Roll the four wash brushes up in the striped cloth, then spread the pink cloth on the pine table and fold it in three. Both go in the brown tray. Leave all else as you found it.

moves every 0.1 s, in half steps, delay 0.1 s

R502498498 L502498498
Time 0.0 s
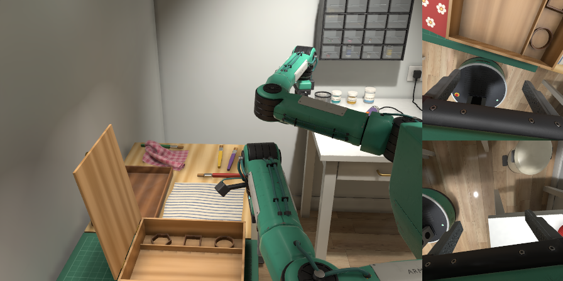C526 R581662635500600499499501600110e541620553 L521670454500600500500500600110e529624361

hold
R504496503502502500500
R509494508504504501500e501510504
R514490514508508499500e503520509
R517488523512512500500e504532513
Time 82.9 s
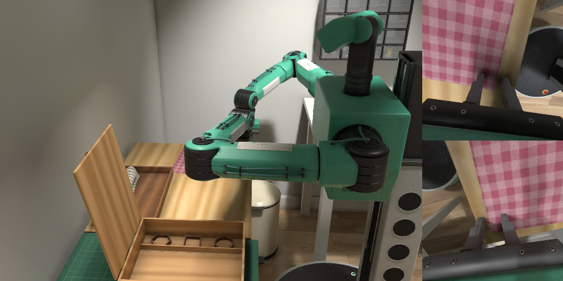C526 R526700626499600500402499519023e587632696 L518700578499600501598501482022e488634490

R492502501 L492502499
R492502501500500498492 L492502499500500500492
R490502500 L490502500
R492502501500500500495 L492504501500500500495
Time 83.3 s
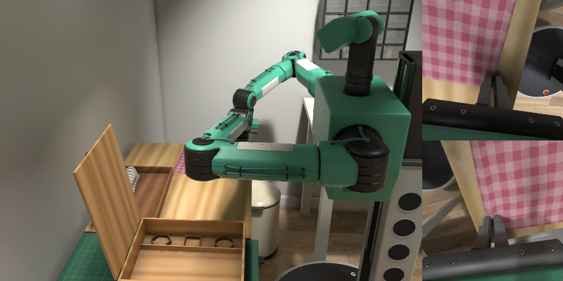C526 R524700627500600500402500519006e585632695 L517700578499600501598501482005e488634490

R492502501 L492504499
R494502501 L494502499
hold
L498504498
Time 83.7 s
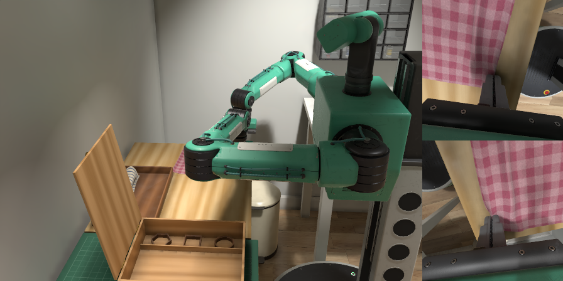C526 R523700627499600500402500518002e585632695 L515700579499600501598501482002e488634489

hold
hold
R492486501 L492488499
R484470501 L480470501
R469454505 L467454503
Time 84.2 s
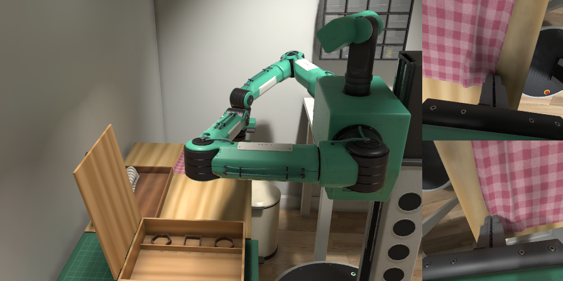C526 R521697627500600500402500519002e584631695 L513697579499600500598501482002e488633489

R459448506 L457450505
R446456508 L444458507
R438472510 L434472510
R431492511 L429490511
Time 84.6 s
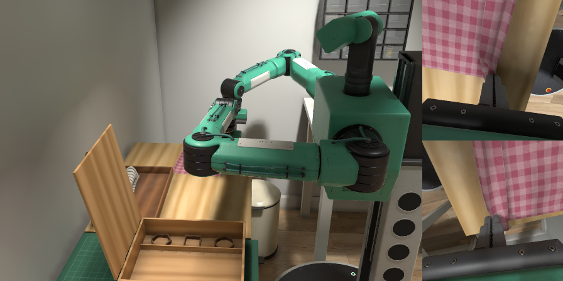C526 R510689629500600500402500518002e577629694 L502689581500600500598501482002e488630488

R431508511 L431506511e501504506
R435524512 L436524508e501512508
R444534509 L442534507e500516510
R458536507e467508489 L457536505
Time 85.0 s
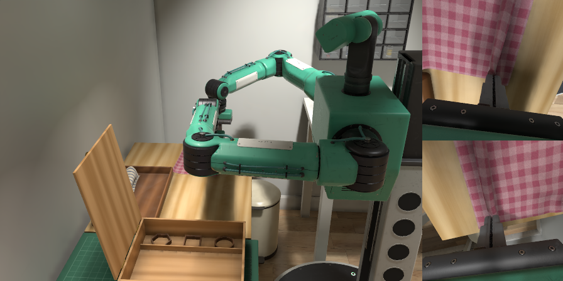C526 R497693632500600499402500519002e568630691 L488693584500600500598500482002e488631490

R473530506502500502522e479506493 L471532503500500500522
R488516502e487498494 L486518500
Re492502497
R500498498
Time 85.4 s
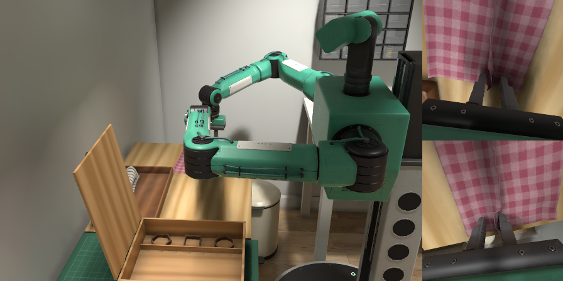C526 R493698633499600500402499519024e565630690 L484698584500600500598500482024e488634491

hold
hold
hold
R482490501 L484492501
R463480504500500500506 L463480506500500502506
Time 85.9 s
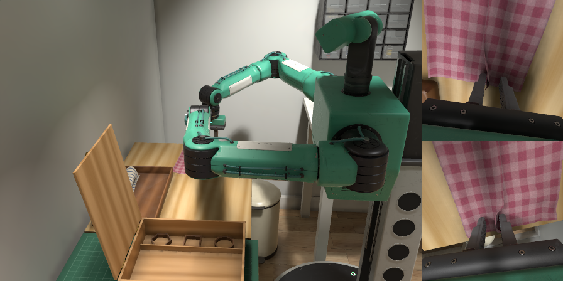C526 R492698633499600500402499519024e564630690 L484698584500600500598500482024e488633491

R452456507 L452454507
R450434510 L450434508
R435436516500498500500 L434436510
R418456521e444482471 L415456513
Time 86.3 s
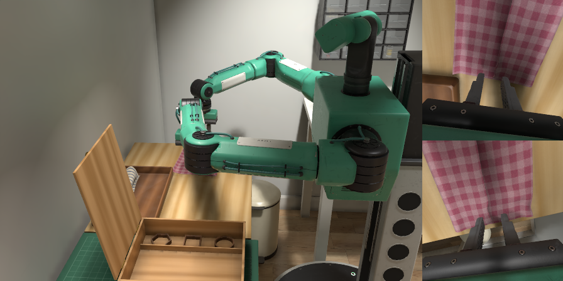C526 R482688635499600500402500518030e558627687 L473688586499600500598501482030e489629494

R415472523e444482469 L413472512
R430478519 L429480511500500500500
R462486510 L461486506
R489494502502500500500
